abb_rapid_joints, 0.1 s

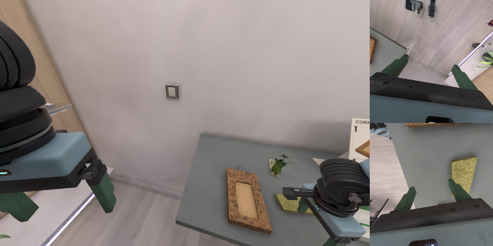R joints 3 133 -5 135 -86 49 -27, 328 -402 49, -3 -16 -99, 98 -19 0, 82. L joints 145 43 -81 127 -54 100 -92, 320 161 284, 0 0 -100, 0 100 0, 110. Torso joints 417. Base. Head -6 29. Camera 199 -9 490, 87 -9 -49, -10 -100 0
T_ROB_R: MoveAbsJ [2.8,132.6,-5.3,135.2,-85.7,48.8,-27.4], vmax, fine, tool0;
T_ROB_R: g_MoveTo 82.0;
T_ROB_L: MoveAbsJ [145.4,43.5,-80.8,126.7,-54.4,99.6,-92.0], vmax, fine, tool0;
T_ROB_L: g_MoveTo 110.0;
Set_torso [416.8];
Set_base [0.0,0.0,0.0];
Set_head [-5.6,29.2];

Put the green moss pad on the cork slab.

T_ROB_R: MoveAbsJ [4.3,132.5,-4.4,132.4,-81.4,50.8,-32.0], vmax, fine, tool0;
T_ROB_L: MoveAbsJ [145.3,43.5,-80.8,126.6,-54.4,99.6,-92.0], vmax, fine, tool0;
